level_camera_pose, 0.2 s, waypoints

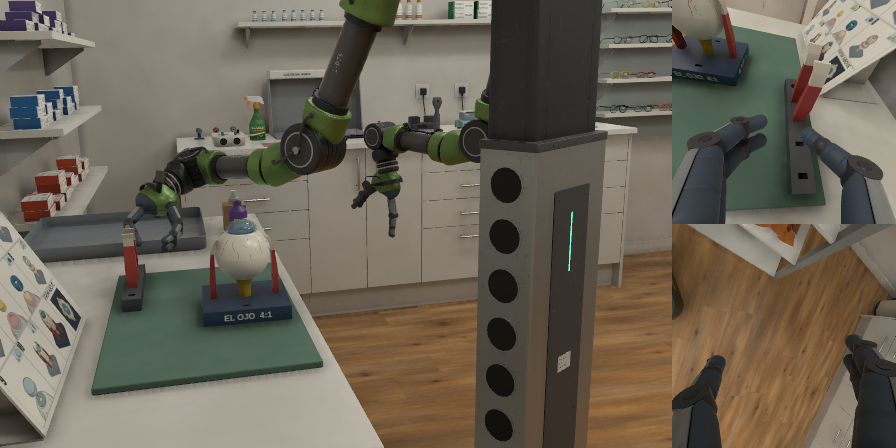R 98 439 1906, -29 91 31, -62 -42 67, 126, tips 0 -75 146, 12 74 147, -12 74 147. L -383 351 1360, 6 57 -82, -98 -12 -15, 36, tips 0 27 146, 12 -26 147, -12 -26 147. Base. Camera 448, -1 23 97, 100 2 0
R525610726471591531438458567126t500500500i500500500m500500500 L404588590506557418402488485036t500500500i500500500m500500500 B500500500

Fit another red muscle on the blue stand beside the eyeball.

L397590587518549415402498479036i500500499
